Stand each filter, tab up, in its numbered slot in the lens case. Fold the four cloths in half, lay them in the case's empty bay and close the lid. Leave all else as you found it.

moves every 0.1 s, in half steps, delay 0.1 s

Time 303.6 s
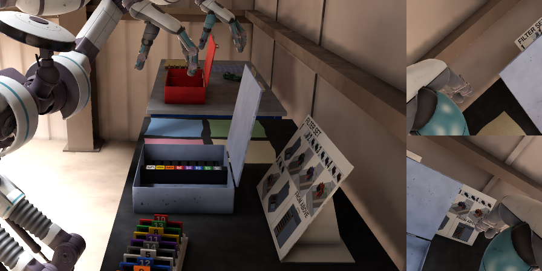C520 R480557545500600500598500479119t521486652i530630654m506630655e359522486 L520561668501600500402501520119t521513652i530370654m506370654e414528755

hold
R500500498
R500500496 B499501501
R501500494 B499502501
R501500492 B498502502
R501500490500502500500 B497503502
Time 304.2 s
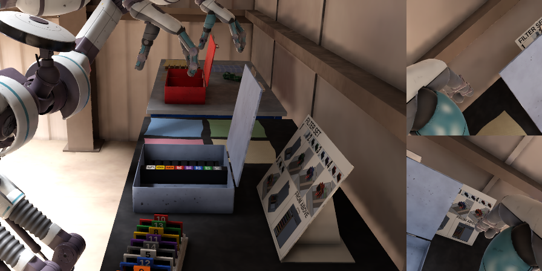C520 R480557545500600500598500479119t521486652i530630654m506630655e359523486 L520561668501600500402501520119t521513652i530370654m506370654e413528755

R502500484 B496504503
R500498482 B496505503
R502498480 B496506504
R503500476500502500500 B495507505
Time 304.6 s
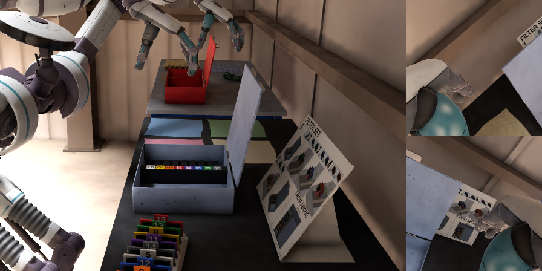C520 R479557545500600500598500479119t521486652i530630654m506630655e358524487 L518561672501600500402501519119t521513652i530370654m506370654e411528758

R505500472 B494507506
R503500472500504500500 B493508506
R502500468 B493508506
R502500466498502500500 B492509506
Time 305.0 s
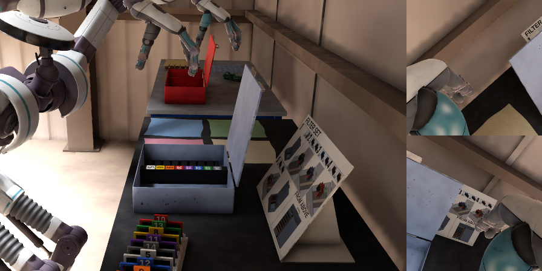C520 R480557545500600501598501479119t521486652i530630654m506630655e358526489 L516562679501600500402501518119t521513652i530370654m506370654e407528763

R504500464498502500500 B492510507
R505500462500504500500 B491511508
R505498460500504500500 B491511508
R503498458 B491511508
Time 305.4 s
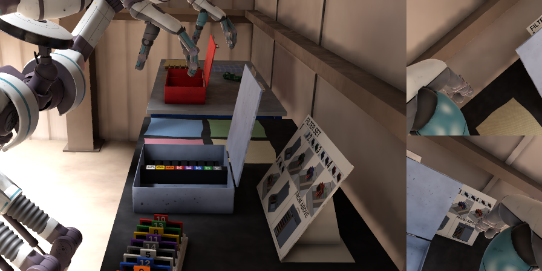C520 R480557545500600501598501479119t521486652i530630654m506630655e357528493 L512562687501600500401501516119t521513652i530370654m506370654e401528770

R503500456500504500500 B490511508
R506500454 B490512509
R506500454498504500500 B489513510
R506498454498504500500 B489513510
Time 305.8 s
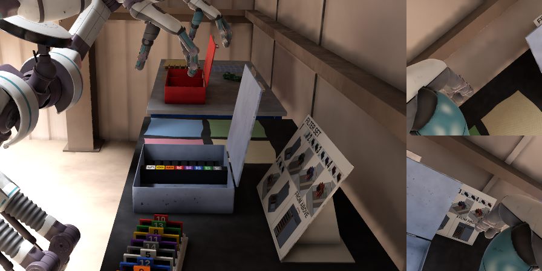C520 R480557544499600501598501479119t521486652i530630654m506630655e356531495 L508561696501600500401501513119t521513652i530370654m506370654e396528775

R506500454500504500500 B489513510
R504500450500504498500 B489513509
R505502446500504500500e496522483 B489514510
R507500446500504500500 B489514510
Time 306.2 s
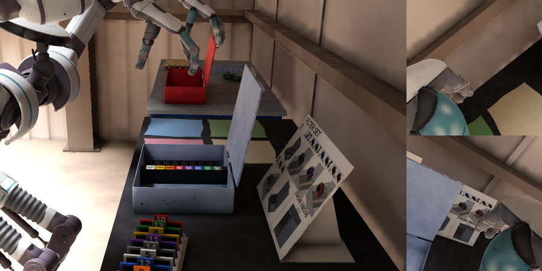C520 R480557545500600500598500479119t521486652i530630654m506630655e355535500 L502562708501600500401501510119t521513652i530370654m506370654e387528785

R506500448498504500500 B488514510
R506498452498504500500 B488514510
R504498450500504500500 B488514510
R506498448500504500500 B489513510
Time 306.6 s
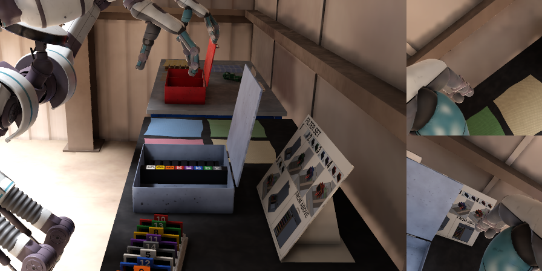C520 R480557545500600500598500479119t521486652i530630654m506630655e354538504 L497562719501600500400501508119t521513652i530370654m506370654e380528791

R506502448498504500500 B489513510
R506502448498504500500 B489513510
R506500452500504500500 B489513510
R506498454500504500500 B489513509
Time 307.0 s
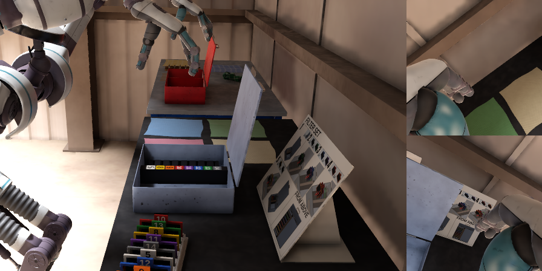C520 R480557545500600500598500479119t521486652i530630654m506630655e353541510 L490562731501600500400501504119t521513652i530370654m506370654e370528801

R506500454500504500500 B489513509
R506502454498504500500 B490513509
R506500454 B490512509
R505500458500504500500e499516490 B491511508
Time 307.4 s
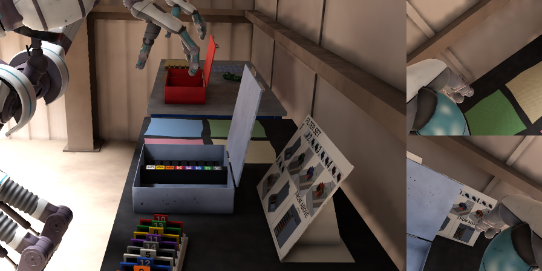C520 R480557545500600500598500479119t521486652i530630654m506630655e353543515 L483561741501600500400501502119t521513652i530370654m506370654e362528808

R505500458 B491511508
R505500460500504500500 B491510508
R504500464 B492510507
R502498468 B492509506
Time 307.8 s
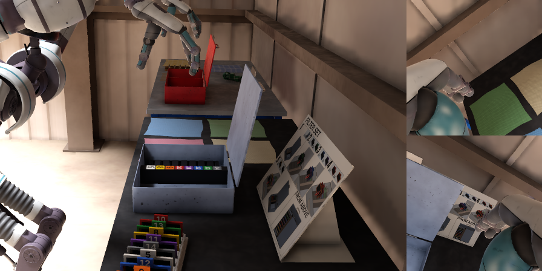C520 R480557545499600501598501479119t521486652i530630654m506630655e353545519 L478562750501600500400501499119t521513652i530370654m506370654e355528813

R504500468498502498500 B493509506
R506500470 B493508506
R503500472500502500500 B494507506
R503500476 B495506505
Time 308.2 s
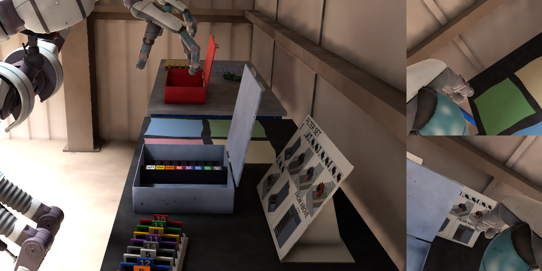C520 R480557546500600500598500480119t521486652i530630654m506630655e352546522 L474561756501600500400501498119t521513652i530370654m506370654e350528817

R503502478500502500500 B496505504
R504502480 B496505503
R502502484500502500500 B496504503
R501500488 B497503502
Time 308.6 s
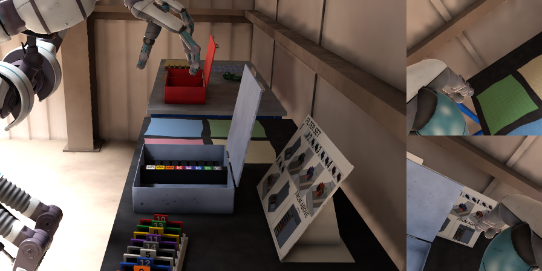C520 R480557546500600500598500480119t521486652i530630654m506630655e352547525 L471562760501600500400501497119t521513652i530370654m506370654e347528820

R501498492 B498502502
R501500494 B499502501
hold
hold
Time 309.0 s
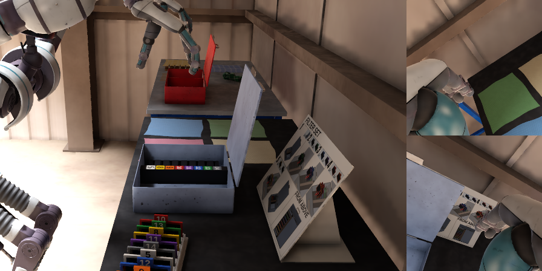C520 R480557546500600500598500480119t521486652i530630654m506630655e352547525 L470561762501600500400501496119t521513652i530370654m506370654e346528821

hold
hold
R499508492500502500500t500502501i500498501m500498500
R500516484t500505501i500494501m500494500
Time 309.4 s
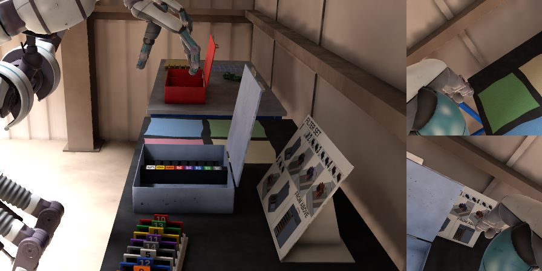C520 R480558545500600500598500479119t521487652i530629654m506630654e352548525 L470561762501600500400501496119t521513652i530370654m506370654e346528821

R498520480500502500500t500508501i500492501m500491500
R498518480500504500500t500510501i500491500m500490500
R498518480t500510500i500491500m500490500
R500518480500504500500t500511500i500490500m500489500
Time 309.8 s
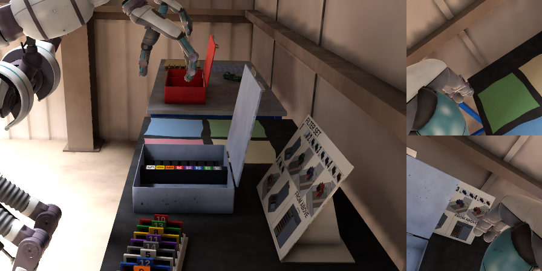C520 R480562541500600500597500477098t522499654i530617655m506618654e351551523 L470561762501600500400501496119t521513652i530370654m506370654e346528821

R500520480t500511500i500490500m500489500
R500520482500502500500t500511500i500489500m500489500
R498518480500504500500t500511500i500490500m500489500
R498518480t500510500i500490500m500489500
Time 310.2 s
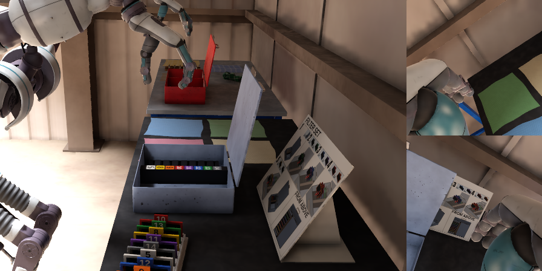C520 R480565538500600500597500475074t522511653i530605655m506605654e350553522 L470561762501600500400501496119t521513652i530370654m506370654e346528821

R498518480500504500500t500509500i500489500m500489500
R500520480t500509500i500489500m500490500
R500518480498504500500t500509500i500489500m500490500
R498518480t500509500i500489500m500490500
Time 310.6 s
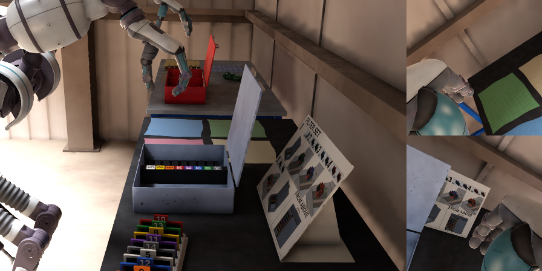C520 R479569533500600501596500473048t522523653i530591655m506591655e349556520 L470561762501600500400501496119t521513652i530370654m506370654e346528821

R498518482500504500500t500510500i500489500m500489500
R498518482t500510500i500494500m500489500
R498518480500504500500t500511500i500494500m500495500
R498518480t500504500i500495500m500496500
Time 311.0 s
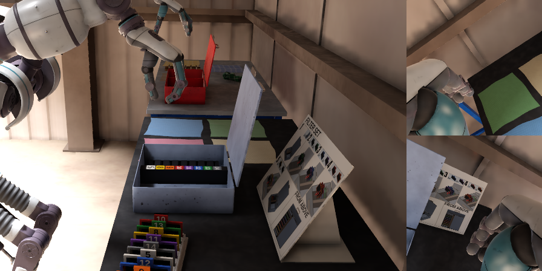C520 R479573529500600500595500470021t522536654i530579655m506577655e348559519 L470561762501600500400501496119t521513652i530370654m506370654e346528821

R500518480500504500500t500504500
R500518480t500503499i500497499m500498499
R498518480500502500500t500503500i500500499m500499500
R498518480500504500500
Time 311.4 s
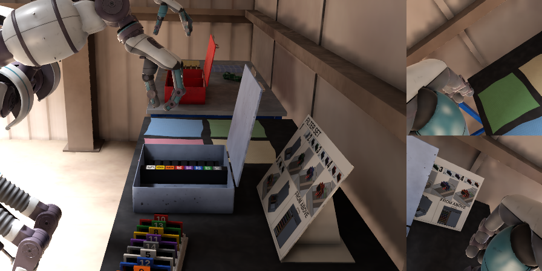C520 R479577524500600500595500468014t522541653i530574654m506575654e347562517 L470561762501600500400501496119t521513652i530370654m506370654e346528821

R498518480i500501500
R500520480498504500500
R500520480
R500520482500502500500
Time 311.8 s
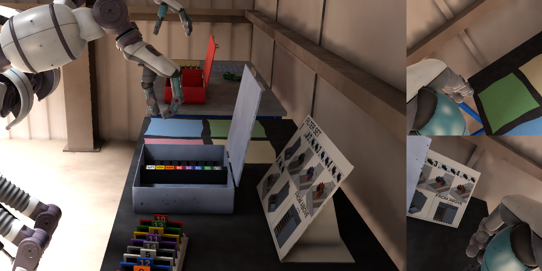C520 R479581520500600500594500465014t522541654i530575654m506575655e346565516 L470561762501600500400501496119t521513652i530370654m506370654e346528821

R498518482500504500500
R498518480
R498518480500504500500
R498518480
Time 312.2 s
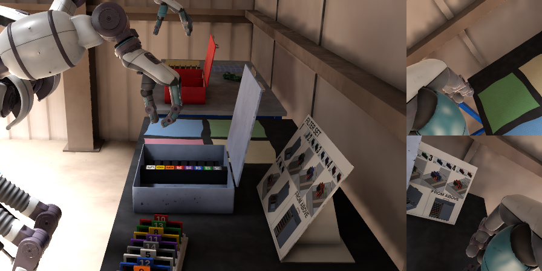C520 R478585516500600500593500463014t522541654i530575654m506575655e346568515 L470561762501600500400501496119t521513652i530370654m506370654e346528821

R500518480500504500500
R500518480e499520494
R498520480500504500500
R498520480
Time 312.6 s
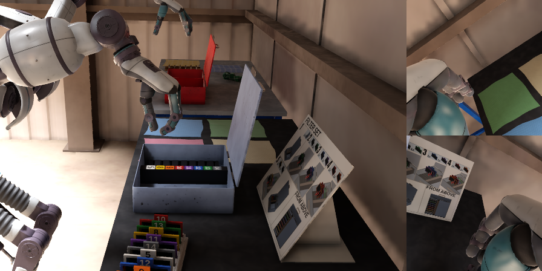C520 R478588512500600500592500461014t522541654i530575654m506575655e345570514 L470562762501600500400501496119t521513652i530370654m506370654e346528821

R498518480498502500500
R500518482498504500500
R500518482500504500500
R498518482
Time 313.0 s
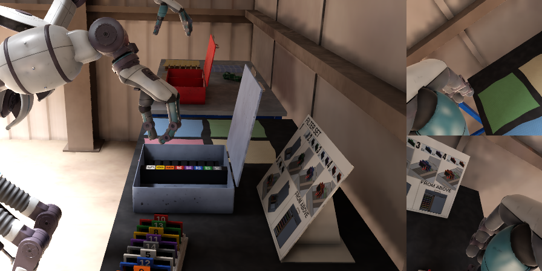C520 R478593508500600500591500459014t522541654i530575654m506575655e345574513 L470561762501600500400501496119t521513652i530370654m506370654e346528821

R499512488500502500500
hold
R500498500
hold
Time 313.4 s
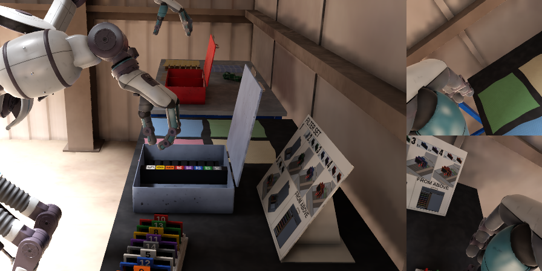C520 R478594506500600500591500458014t522541654i530575654m506575655e344575512 L470561762501600500400501496119t521513652i530370654m506370654e346528821

hold
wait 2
Rt499494501i499508503m500496497
Rt499478503i498526504m501484482
Rt499460501i494540501m502479460
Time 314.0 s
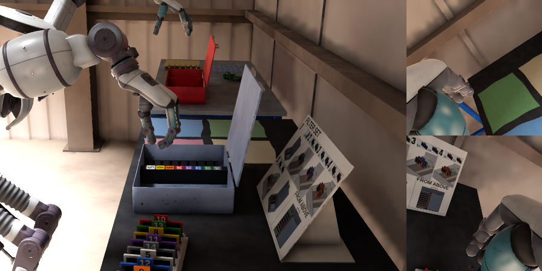C520 R478594506500600500591500458024t521533655i529586657m506568648e344575512 L470561762501600500400501496119t521513652i530370654m506370654e346528821

Rt500456498i493542496m502488451
Rt501467495i495528494m501498462
Rm501501480
Rm500499493
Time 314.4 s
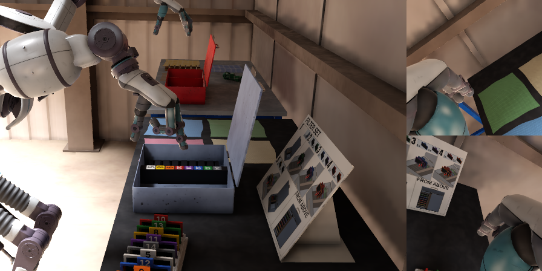C520 R478594506500600500591500458081t521489652i522625654m508555595e344575512 L470561762501600500400501496119t521513652i530370654m506370654e346528821

hold
Rt500499500m500500499
R500502500t500509501i499497500
R500506496500502500500t500513502i499493500
R501508494t500514501i500492500
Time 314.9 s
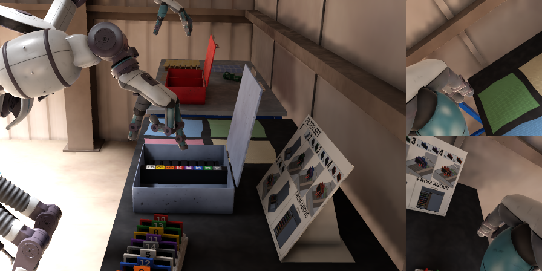C520 R478594506500600500591500458075t522492653i522620656m508555593e344575512 L470561762501600500400501496119t521513652i530370654m506370654e346528821

R499510492500504500500t500511500i500493499
R499510494t500511500i500493499
R499510494500504500500t500511500i500491500
R501508492t500511500i500490500
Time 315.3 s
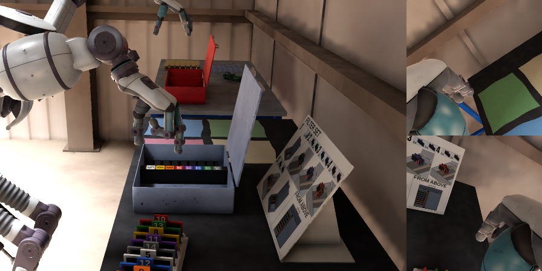C520 R478596505500600500590500456057t522505653i522611655m508555593e344576512 L470561762501600500400501496119t521513652i530370654m506370654e346528821

R501508492500504500500t500511500i500489500
R501510494t500510500i500489500
R499510494500504500500t500509500i500490500
R499510494t500509500i501490500
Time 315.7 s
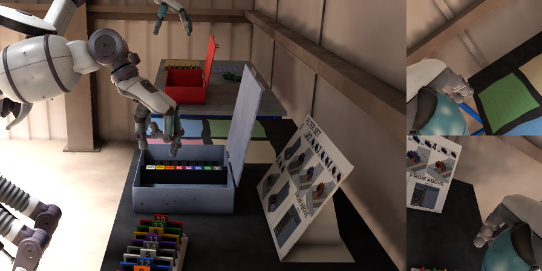C520 R478598503500600500589500453035t522520653i522596655m508555593e344577512 L470561762501600500400501496119t521513652i530370654m506370654e346528821

R499510492500504500500t500509500i501489500
R501510492t500509500i501489500
R501508492500504500500t500510500i501489500
R501508494t500510500i501494500
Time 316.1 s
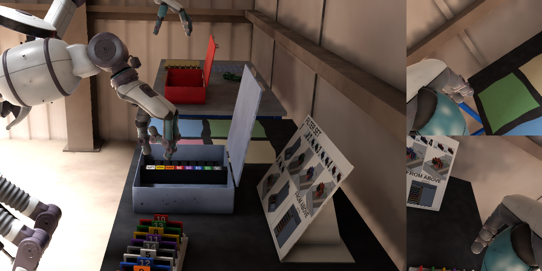C520 R477600501500600500587500451017t522531653i523583655m509555593e344578512 L470561762501600500400501496119t521513652i530370654m506370654e346528821

R499510494500504500500t500509500i501494500
R499510494t499503500i500496500
R501508494500504500500i500498500
R501508494t500507498i501492498m500500498
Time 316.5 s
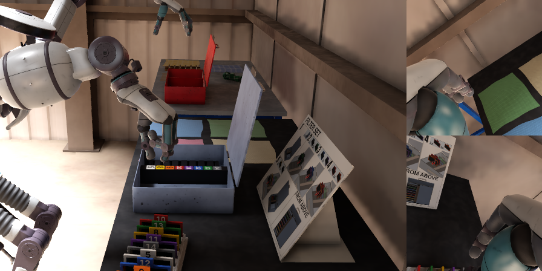C520 R477602500500600500586500449005t521540653i524576655m509555593e344579511 L470561762501600500400501496119t521513652i530370654m506370654e346528821

R501510494500504500500t500501500i500499500m500499500
R499510492t501504499i501496499m500500499
R499510492500504500500t500498501i499503501m500500501
R501510494
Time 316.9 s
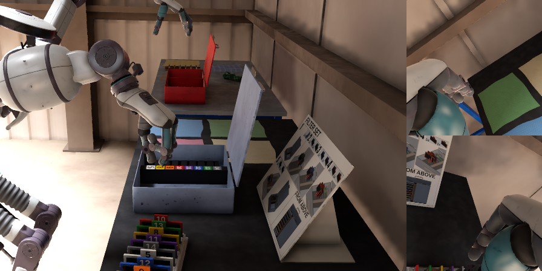C520 R477604499500600500585500447000t522543653i524572654m509554592e344580511 L470561762501600500400501496119t521513652i530370654m506370654e346528821

R501510494500504500500
R501508494i500501500
R499508494500504500500
R499510492
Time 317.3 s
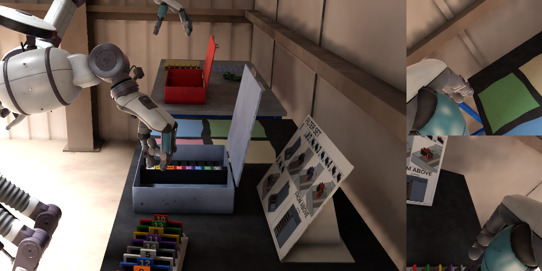C520 R477606497500600500583500445003t521541653i524574655m509554593e344581511 L470561762501600500400501496119t521513652i530370654m506370654e346528821

R501510492500504500500
R501510494
R501508494498504500500
R499510494
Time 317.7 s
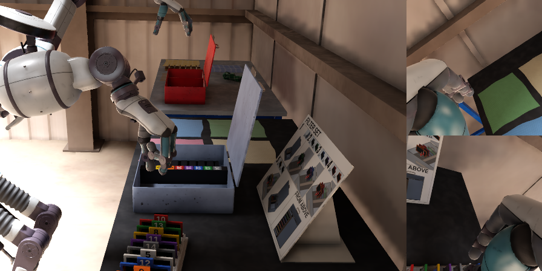C520 R477608496500600500582500443003t521541654i524574655m509554593e344582511 L470561762501600500400501496119t521513652i530370654m506370654e346528821

R499508494500504500500
R499510492
R501510492500504500500
R501510494
